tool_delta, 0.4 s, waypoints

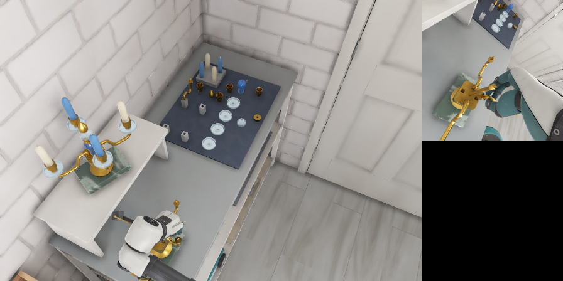R -152 1093 414, -6 99 -13, 46 15 88, 5, tips 15 37 124, 24 58 125, 6 57 125, -10 43 56, -22 42 51. Base. Camera 1272, -1 82 58, 100 1 0

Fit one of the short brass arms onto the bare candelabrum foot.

R501498506503500500495t501518493i497491497m500489495r500500500l500500500 B500501500
